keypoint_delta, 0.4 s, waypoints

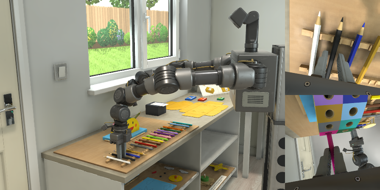R -124 448 1767, -28 50 -82, 95 1 -32, 9. L -110 582 1401, 0 100 0, 55 0 83, 22. Base. Camera 614, 0 20 98, 100 2 0

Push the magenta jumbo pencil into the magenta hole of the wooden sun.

R500504500487502504512502496 L499501500487500483511500519 B500500500
